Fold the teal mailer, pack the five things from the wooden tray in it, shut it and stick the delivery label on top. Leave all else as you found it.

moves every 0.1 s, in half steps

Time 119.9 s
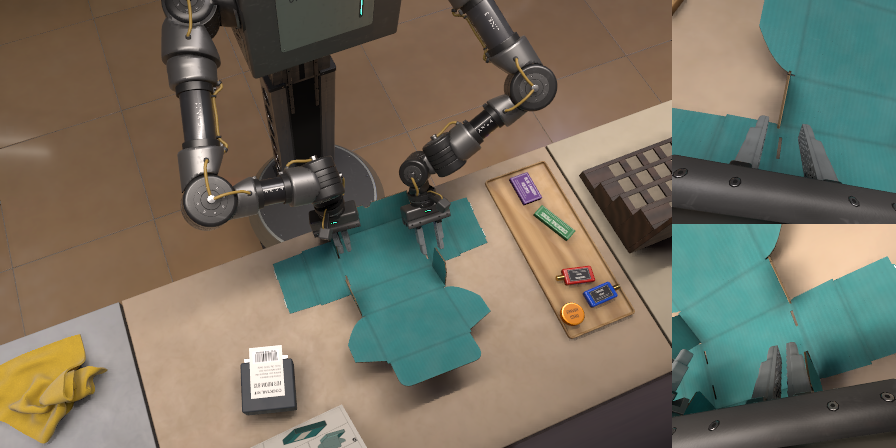C566 R510825373527589463404524486008e442746364 L565837375523571433406499466036e610759443

R522488563529552456509e484518507 L509488484539500511505
R521494565527552455500e477542514 L507488483540500512500
R520498562527554455506e471556518 L502490484542498513500
R516514567528554453500e455576531 L502494484542498513500
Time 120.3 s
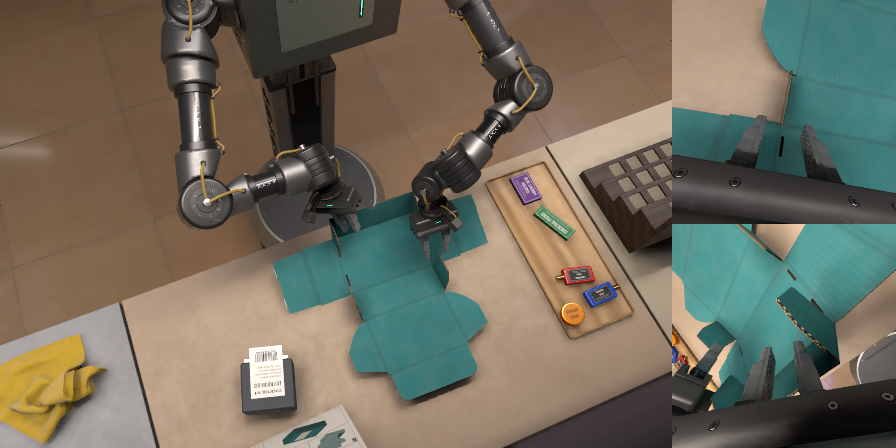C566 R514824385542585468418550527023e438752366 L567835372516588455406500466041e605761441

R514526566527550455505e432592545 L503498486540498514505
R507526552521540465500e423590551 L503500488532500511500
R503516536512528475500e430570549 L501500492523500507500
R503512529510520480500e442552541 L500500494517500505500
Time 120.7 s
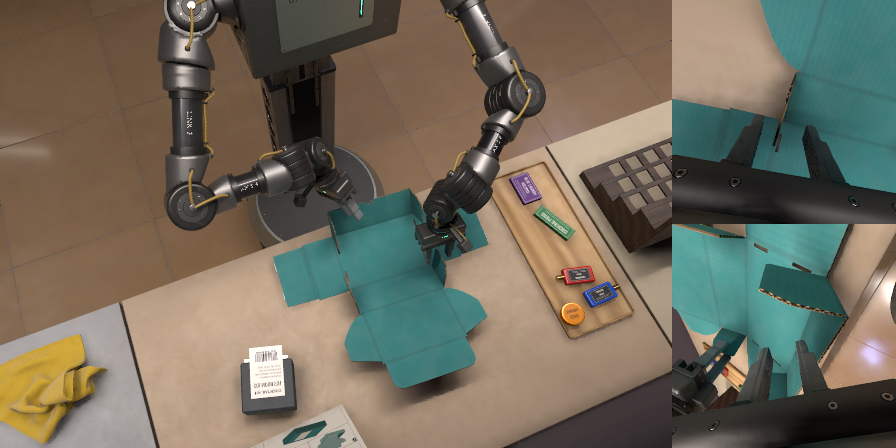C566 R516828396552578467444561556028e426769375 L567835370509597476406500466046e599756433

R503512525509518484500 L502500496516500504500e479480476
R505510524509518484500 L502500494513500505500
R507518520509518482503e501522518 L503502493519500506500e468466467
R510532517510520480500e507542535 L504506491529500510500e441456450
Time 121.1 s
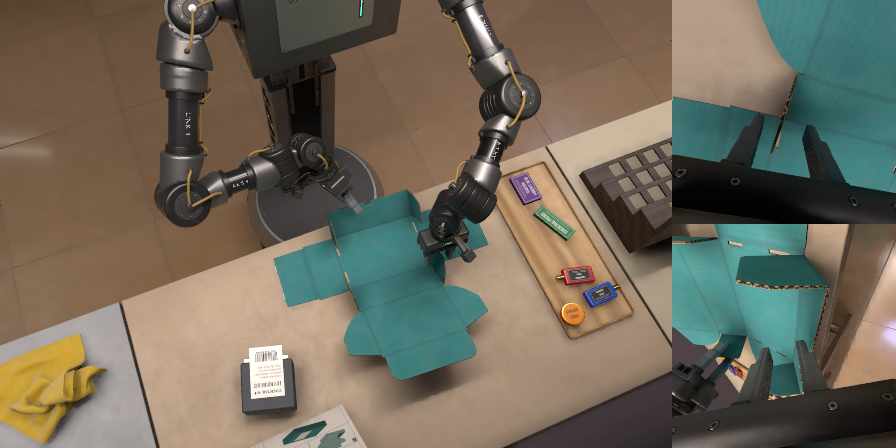C566 R516831401556575465459562567028e421774380 L568836369505599487406500466046e594752428

R514544508508520480500e513550542 L502502486532500511500e415454444
R522552494503516486500 L500502489525498508500e420470458
R532552481501508492493 L500498494514498503500
R540550475 L504500500506500502500
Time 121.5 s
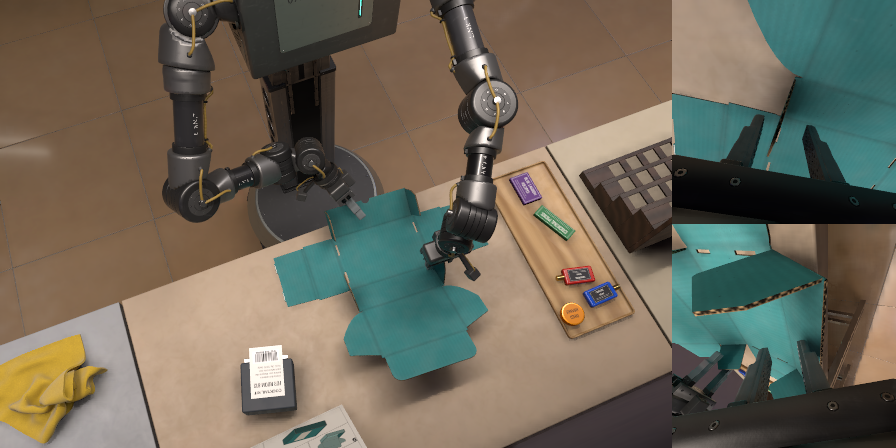C566 R520841401559571462473562574031e424782386 L567836367499600504406500465046e580745419

R536542480
R522526488 L502502501
hold
hold
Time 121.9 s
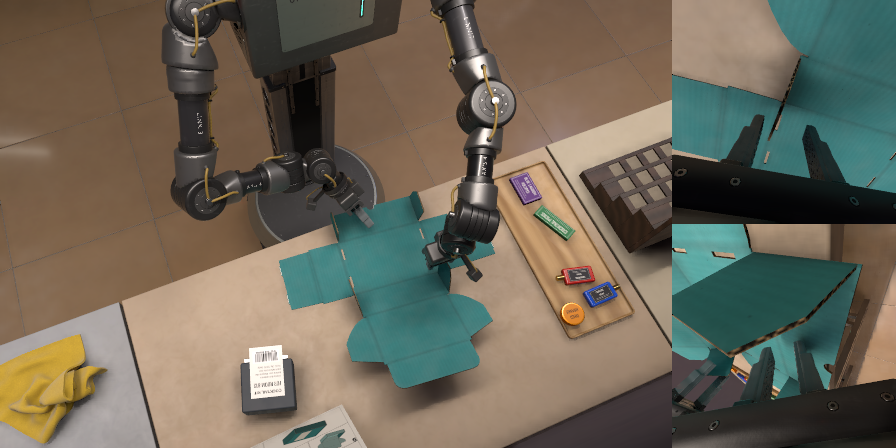C566 R525846398559571462473562574024e427784388 L568836367498600505406500465046e579745418

hold
hold
hold
L509502482493504497496
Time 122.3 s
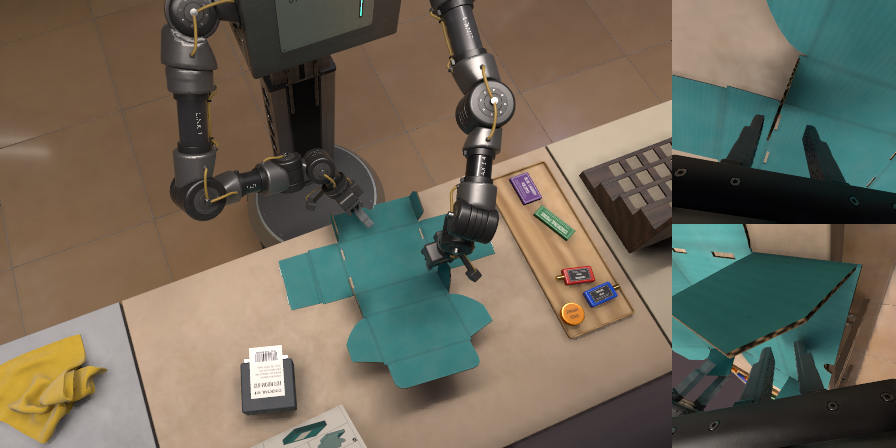C566 R525846398559571462473562574024e427784388 L568836367498600505406500465046e579745418

L518504466483506495492
L523504455479508494500
R500502500 L521504459479508494500
L514502471486506497500
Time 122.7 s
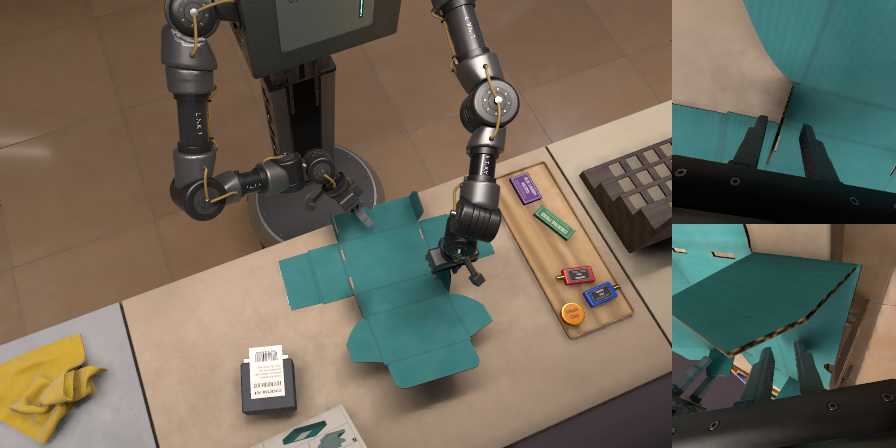C566 R525846398559571462473562574024e427784388 L572837360502600493405500470038e582745419

hold
hold
L500500500498500499488
hold
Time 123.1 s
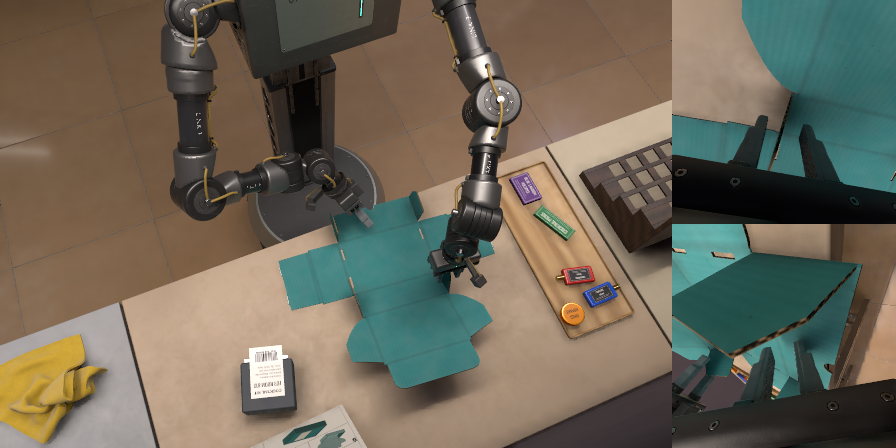C566 R525846398559571462473562574024e427784388 L573837358503599490404500471038e583746420

L500502500
hold
hold
hold
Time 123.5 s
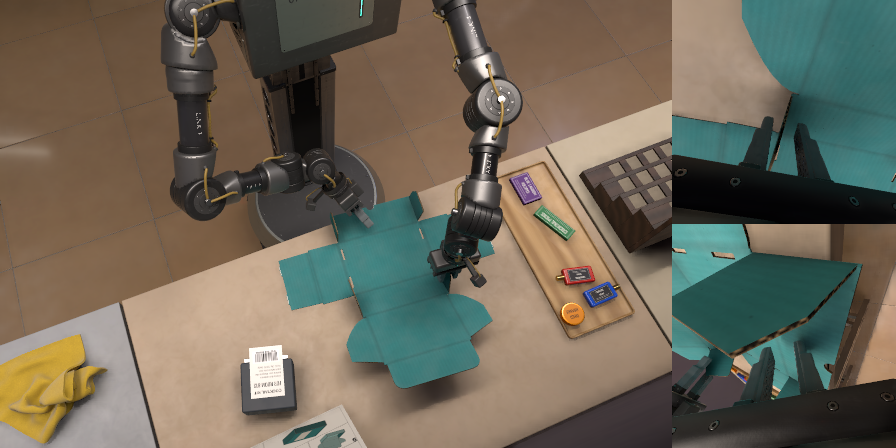C566 R525846398559571462473562574024e427784388 L573837358503599489404500471026e583746420

L500498500500500500487
hold
hold
L500500500
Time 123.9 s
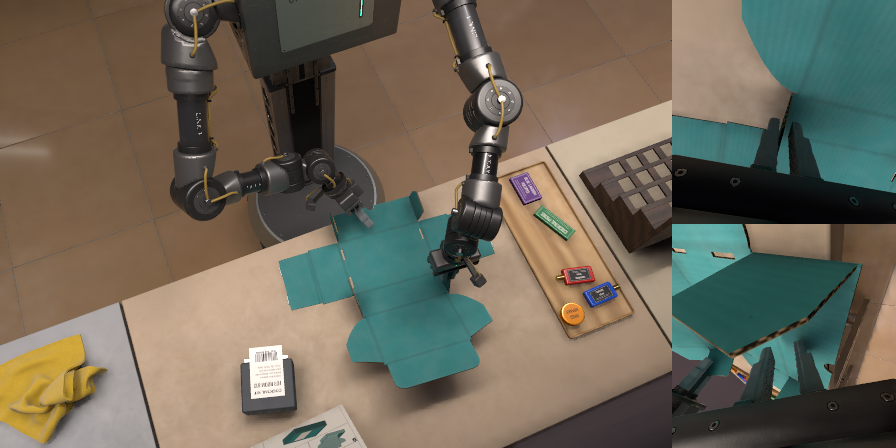C566 R525846398559571462473562574024e427784388 L573837358503599489404500471013e583746420

L500500500500500500487
hold
L500500500
hold
R498486506500500500504
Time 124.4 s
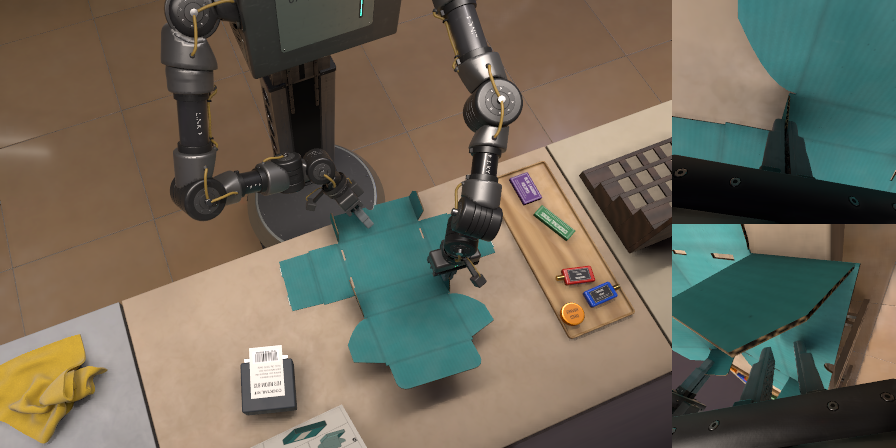C566 R525846398559571462473562574024e427784388 L573837358503599490404500471002e583746420

R495462517
R495444524500502500509
R500436522498504499500e521486485
R505442515496506498508e544482481
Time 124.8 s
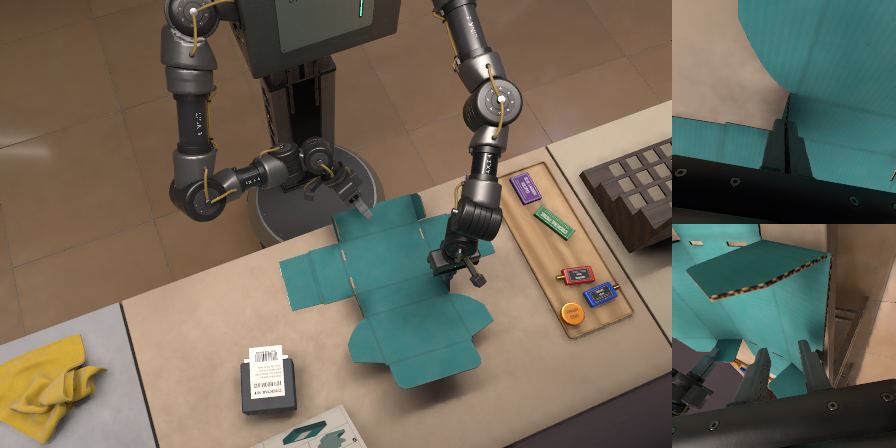C566 R524837402559571461474562574033e428782386 L572837358503599489404500471002e583746420

R509456510494508498500 L500500500
R508470507492508499504
R504490512490506498500e583518523
R502510522489502495500e518576583
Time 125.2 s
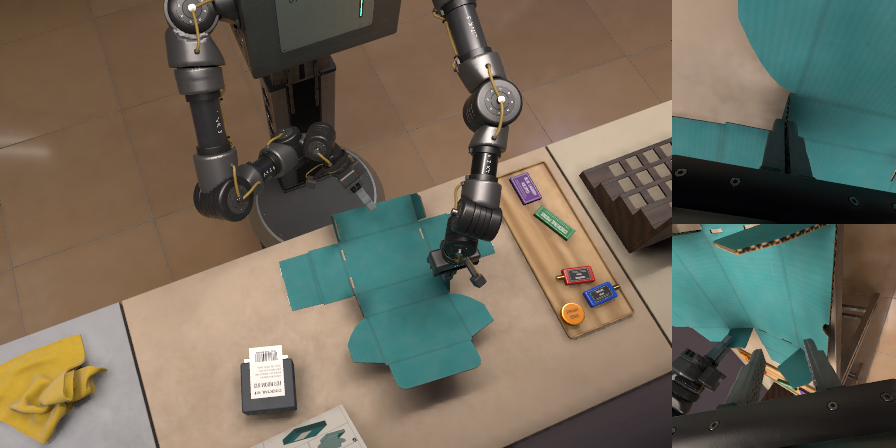C566 R526830404559568456478566572045e443780385 L572837358503599490404499471002e583746420

R493528527488502497500e444622637
R486538518484504498500e428604633
R484548513482504497500e442568604
R492536510486500497500e470532557
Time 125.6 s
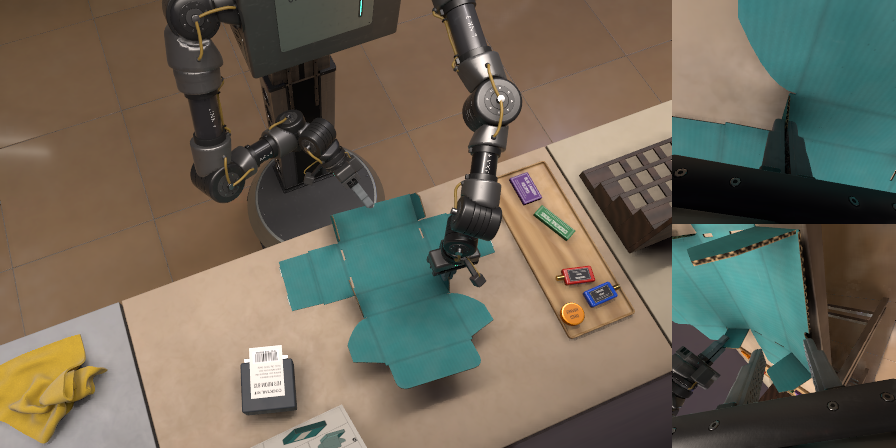C566 R524837409559563449480572566045e433798407 L572837358503599489404500471002e583746420

hold
hold
R500502500
hold
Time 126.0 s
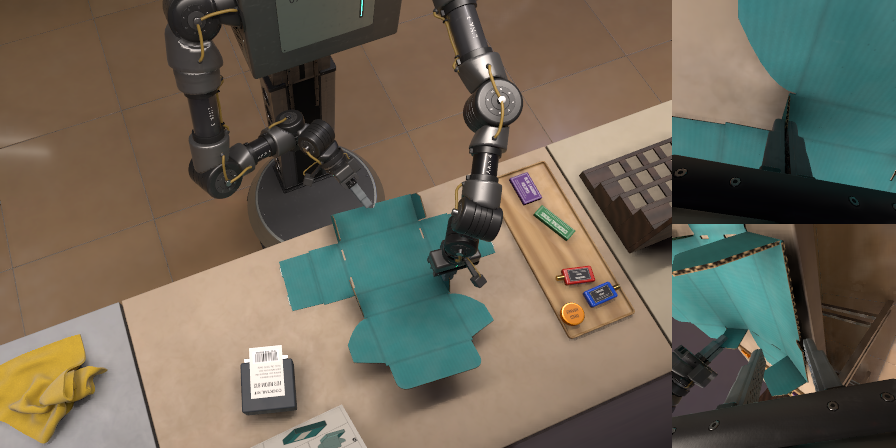C566 R524839409560561448480574564045e431800410 L573837358503599490404499471002e583746420

hold
hold
R503514493496500498488e492504510
R504528484494500498481e483508515
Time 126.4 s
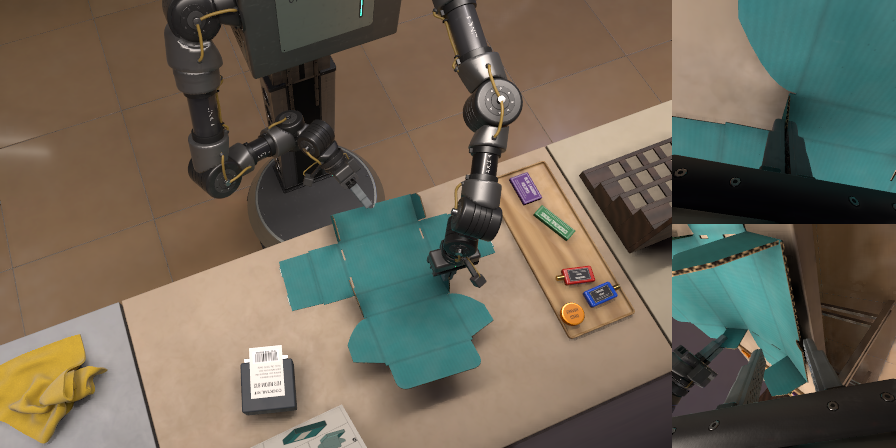C566 R524840409560560448481575564045e431800411 L572837358503599489404499471002e583746420

R506524474e485500500
R510512465500500500486
R514504456510500502500
R514502454519500506497
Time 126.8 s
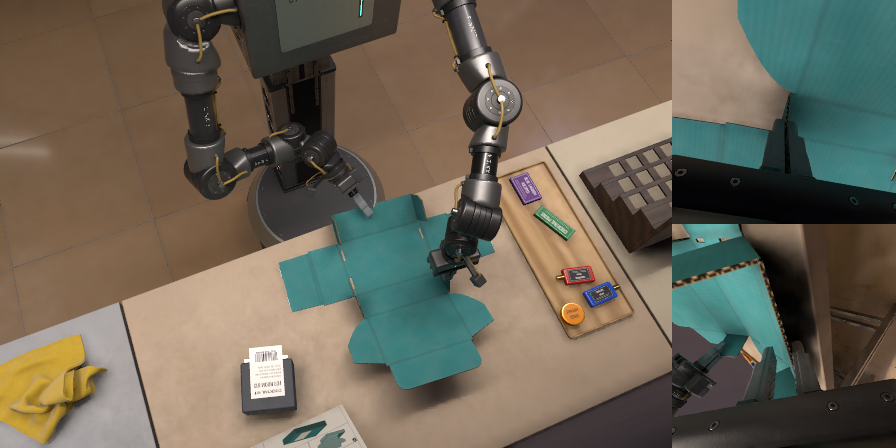C566 R526843403560560448481574564019e428799408 L572837358503599489404500471002e583746420

R511500461526500506500
R510500471527500507500
R505502478529498508500
R503502482530498510500
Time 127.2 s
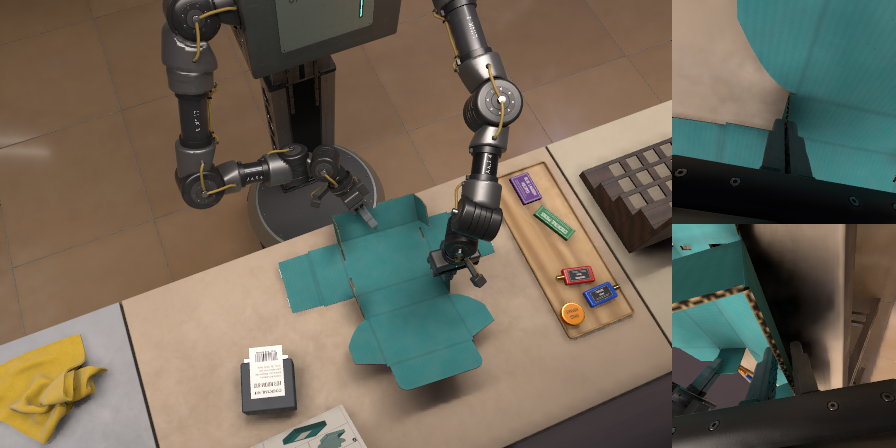C566 R528844396557571459478561576017e423794401 L572837358503599489404500471002e583746420

R502502484530498510500
R502502486531500508497
R501504487535500510500e536510513
R503504488537500511500e554492483
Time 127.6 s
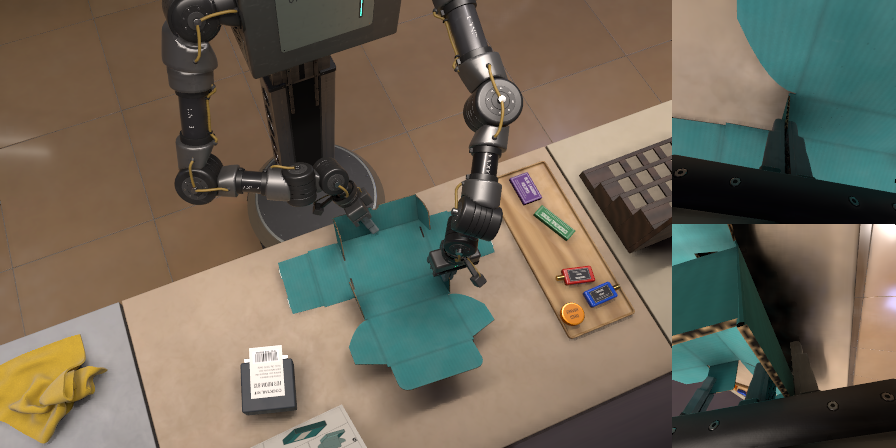C566 R529844393552582475474543587014e425796405 L572837358503599489404499471002e583746420

R503504488540500512500e564480466
R501504492544500514500
R500504496544500514500
R500502500542500513494e554468457
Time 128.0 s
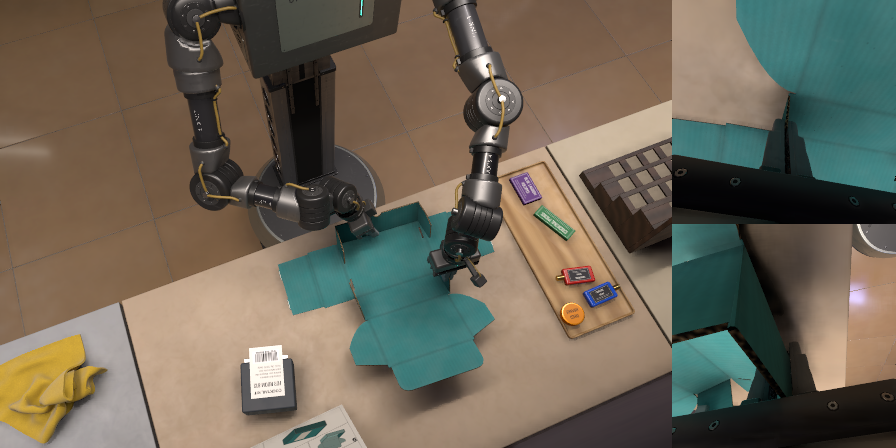C566 R529845392545589499472516595014e436793398 L573837358503599489404499471002e583746420

R499500502530500510500
R502500501516498504493
hold
hold
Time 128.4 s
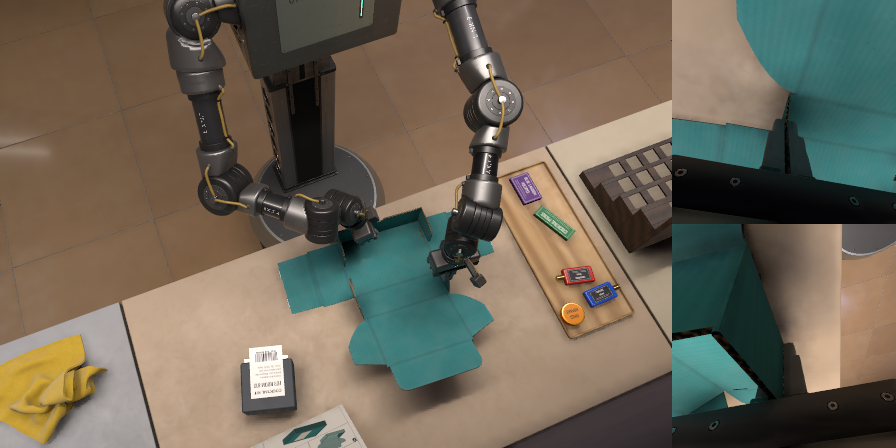C566 R529845392541591511470502596003e441789394 L572837358502599489404499471002e583746420

R499498502500502500500
hold
R500500500
hold
hold
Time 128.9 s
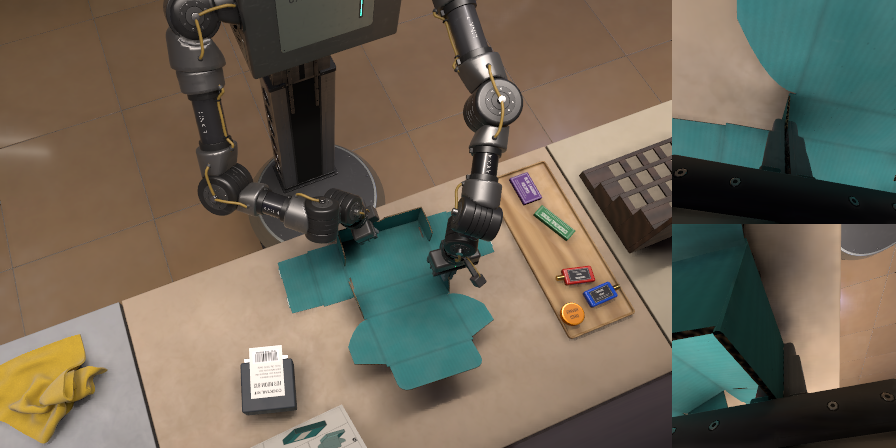C566 R529845392541591510470502595003e441789394 L572837358502599489404499471002e583746420

R498510499
R498516499502500501500 L499500502501498498500
R496518498502498501500 L496498509499496497500
R496514500502498501500 L492496519494496498500
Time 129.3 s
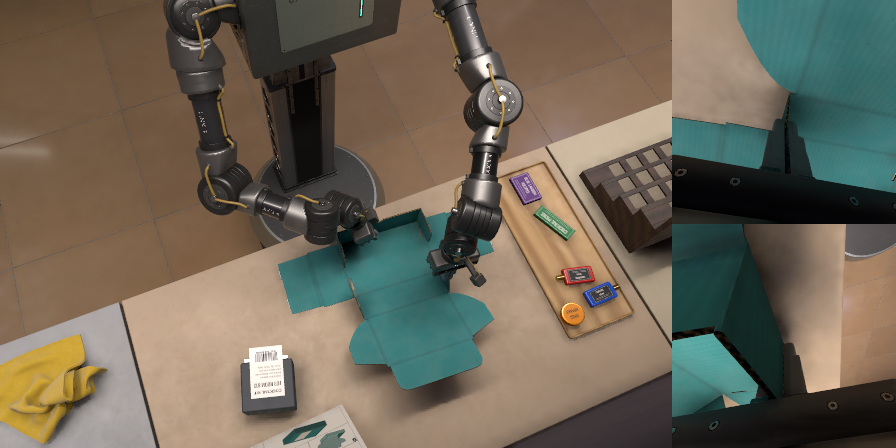C566 R529847392541591511469502595003e440790395 L572837358503599489405500470002e584746421

R491510501500496500500 L487494531486496497500
R487504499500496500500 L482494544481496494500
R486500497498496499500e486492492 L477496551473496491500
R487498495498496499500e484488487 L476498548469498492500
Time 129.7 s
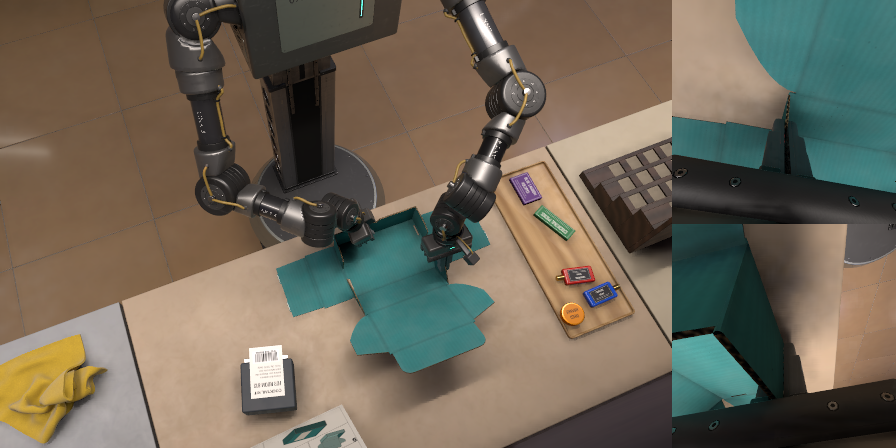C566 R526849393540591514464501593003e438789394 L570836365510596473406500465003e599750429

R490498492e486488486 L474504543467500491500
R494500493498500499500e490492487 L476508538468502489500
R499500493 L480512533468504489500
L484514528468504489500
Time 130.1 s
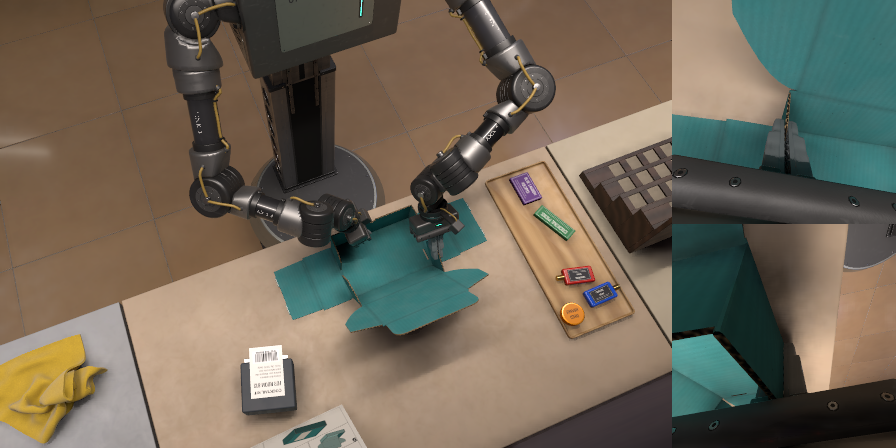C566 R524849392540591515461502592003e436787392 L567835371519584449407499464003e606756438

L486518524468504489500
L486520523470504488500
L487522521472504489500
L491520518478504491500
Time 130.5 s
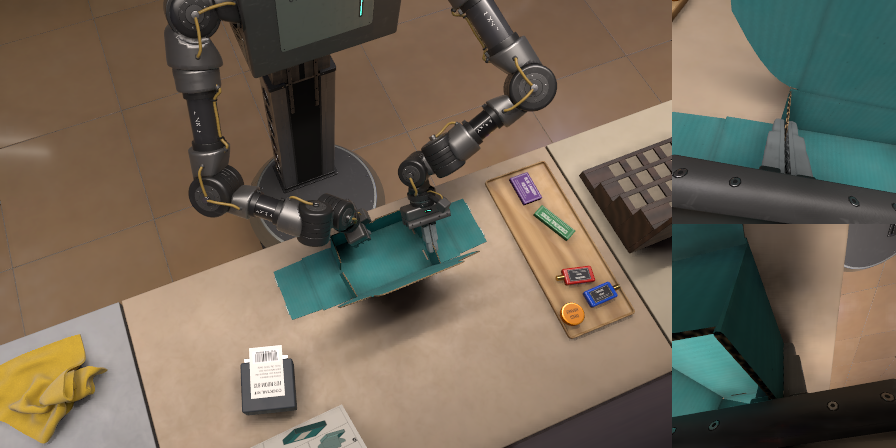C566 R524849392540591514462502592003e436787392 L565836376526567430406500465002e608755439

L495518511489504495500
L498514504499504497500
hold
hold
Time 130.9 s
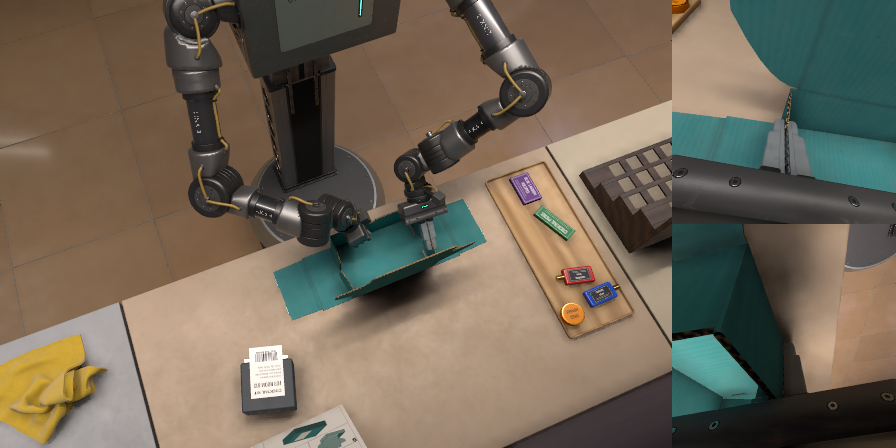C566 R524849392540591514462502592003e436787392 L564837377527560425406500467002e604751434

hold
R502500496500502500523
hold
hold
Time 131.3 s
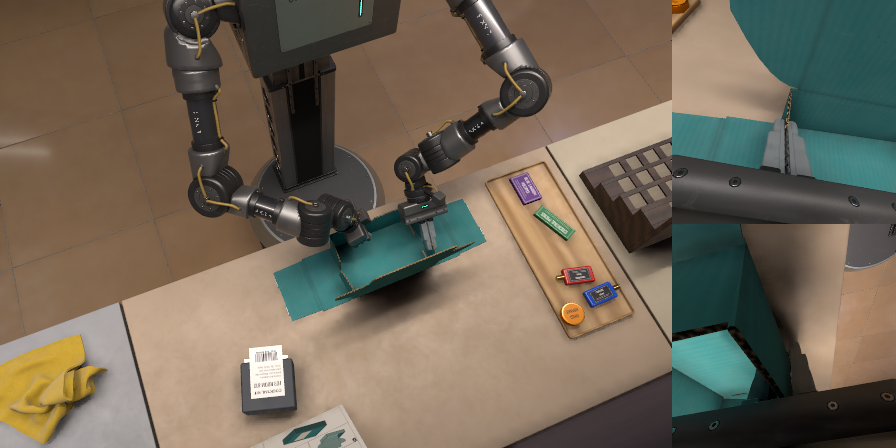C566 R524849392540591514462502593021e436787392 L564837377527561425406500467002e605751434

hold
hold
hold
R487464495e485470468
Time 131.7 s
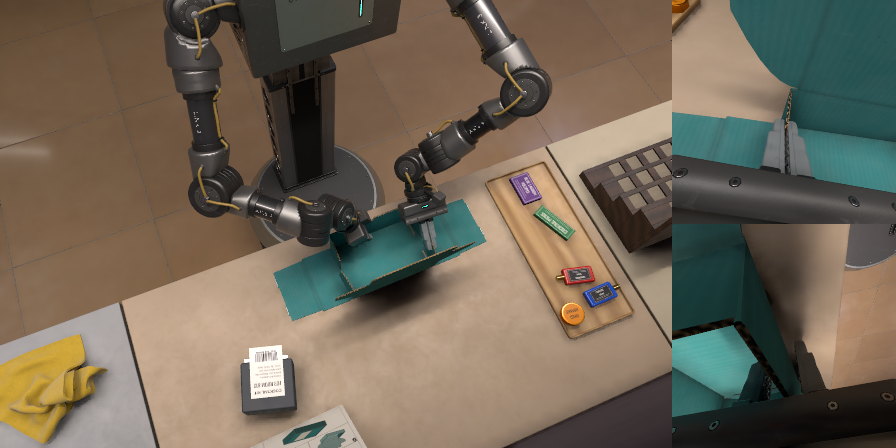C566 R524848392540591514463502593026e436787392 L564837377526561425406500467002e605751434

R471428490e469440438
R462408487e461416421
R460412488500498500497e461410426
R453426489494486498500e452412437
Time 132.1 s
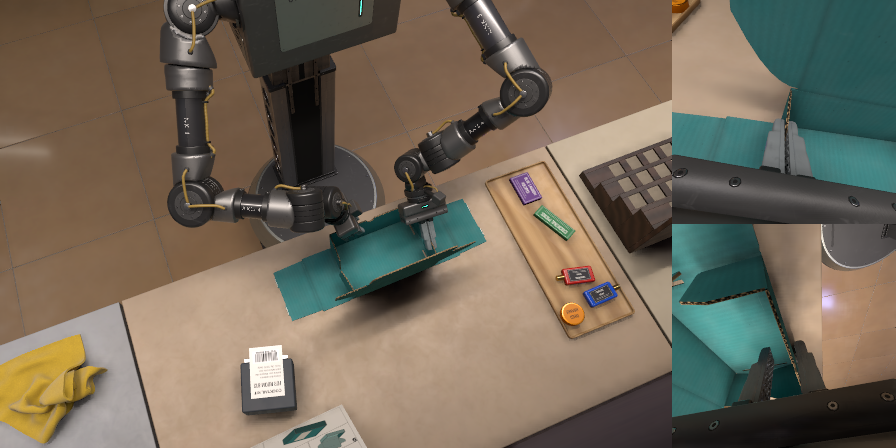C566 R517831390541590513462504592023e430773378 L564837377526561425406500467002e605751434

R441446491486472497500e440430456
R426470496477456493495
R415486497470444490490
R412494499466436488500
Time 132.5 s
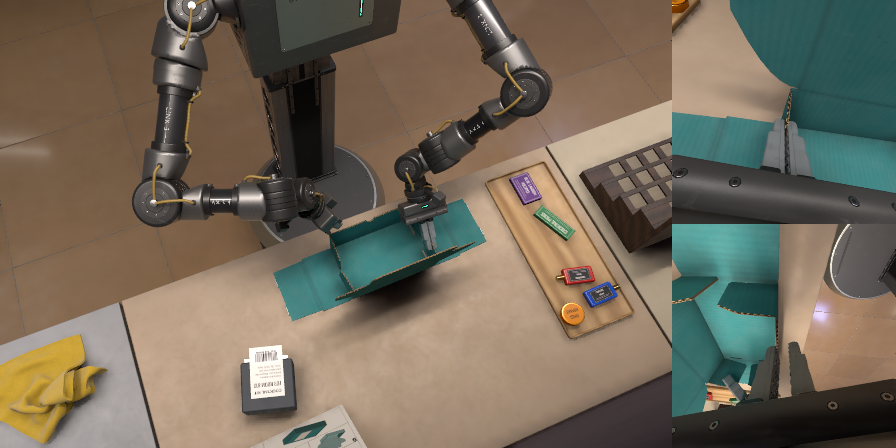C566 R502825389542590510436522574013e415763373 L564837377526561425406500467002e605751434

R414500495464436487496
R415518487460444488500 L500512500503502503500
R415536476454450486500 L504512502501502507500
R415550470450454484500 L504512502500500511500
